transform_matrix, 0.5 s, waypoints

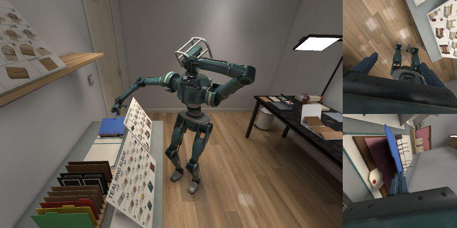R 498 -498 915, 67 65 -37, 27 25 93, 0. L 313 163 1270, 0 0 -100, 0 -100 0, 110. Base. Camera 1059 661 1649, -66 -57 -50, -66 75 2
right matrix: -0.693 0.267 0.670 0.498 0.721 0.252 0.645 -0.498 0.004 0.930 -0.367 0.915; gripper: 0.000
left matrix: 1.000 0.002 0.000 0.313 0.002 -1.000 -0.001 0.163 0.000 0.001 -1.000 1.270; gripper: 0.110
base: 0.000 0.000 0.000

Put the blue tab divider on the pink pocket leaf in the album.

right matrix: -0.692 0.268 0.670 0.498 0.722 0.252 0.645 -0.498 0.003 0.930 -0.368 0.916; gripper: 0.012
